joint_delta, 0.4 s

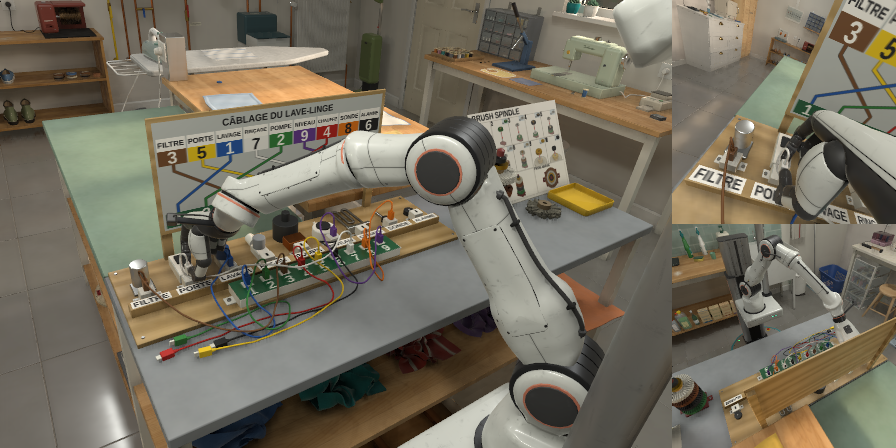R joints -26 31 91 -40 24 62, 743 323 48, 8 25 -97, 99 -15 5, 1, tips 19 50 155, 26 80 157, 9 64 87, -14 62 78, -32 60 71. Torso joints 401. Base. Camera -167 578 727, 70 -50 -51, -55 -83 6

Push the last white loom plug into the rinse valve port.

R499509505480489528499t507519491i503482490m500500501r500499501l501500501 B500500500
